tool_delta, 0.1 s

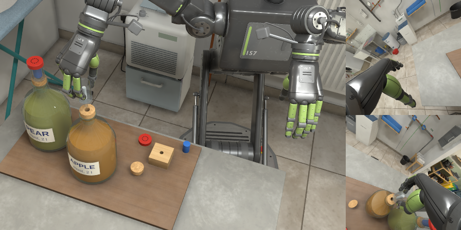R -162 697 689, -1 100 1, -51 1 -86, 26, tips 15 24 124, 25 64 125, 6 66 125, -10 42 56, -22 42 51. L 321 707 647, 0 100 0, 1 0 100, 96, tips 15 12 123, 21 -106 124, 4 -106 125, -13 -107 122, -28 -104 102. Camera 1033, 5 75 66, 100 -7 0

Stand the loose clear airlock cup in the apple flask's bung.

R502500506500500500485t503528491i497486495m500486494r500500501l501499501 L500500500500500500500
